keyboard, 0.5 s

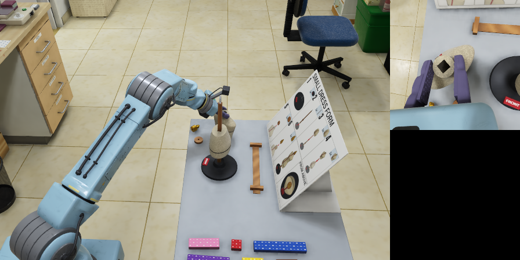R 83 838 1037, 74 65 15, 20 0 -98, 30. Base. Camera 971, -2 66 75, 100 3 0

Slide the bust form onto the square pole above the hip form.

> a32 r62 s29 q31 x30
